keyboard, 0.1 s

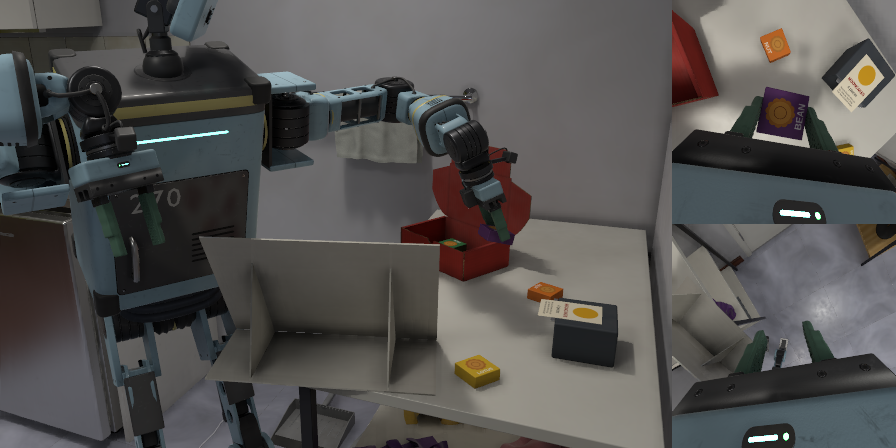R -284 301 828, 25 94 -23, -65 -1 -76, 51. L 334 456 1272, 37 93 0, 14 -5 -99, 57. Base. Camera 641, -1 32 95, 100 3 0

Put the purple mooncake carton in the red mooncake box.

L> a4 f3 w23 q3 j1 x4
